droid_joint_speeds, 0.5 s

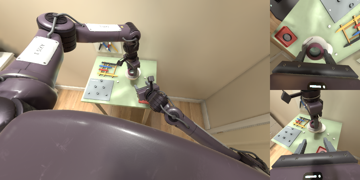R joints 19 28 -67 113 5 -47 -145, 444 89 196, 63 52 -58, 64 -77 0, 60. L joints 85 27 -109 69 -68 3 99, 561 188 145, 0 0 -100, 56 83 0, 59. Torso joints 866. Camera 116 21 758, 45 15 -88, 31 -95 0

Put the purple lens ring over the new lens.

[0.00, 0.00, 0.00, 0.00, 0.00, 0.00, 0.00, 0.46, 0.21, -0.08, -0.39, 0.07, 0.23, 0.24, -1.84, 0.55, 0.001]
